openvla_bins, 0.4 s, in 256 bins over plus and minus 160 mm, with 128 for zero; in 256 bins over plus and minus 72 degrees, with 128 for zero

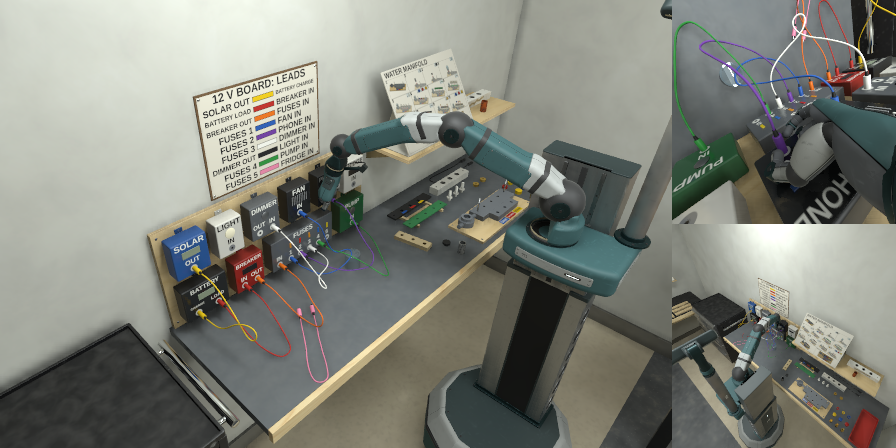R -22 -88 1677, 1 24 97, -50 84 -20, 14, tips 20 26 107, 20 67 108, 6 44 64. Base. Camera 1951, 0 -82 -57

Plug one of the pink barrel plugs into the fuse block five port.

143 125 91 128 125 126 113 125 119 137 126 135 137 128 128 133 128 128 128
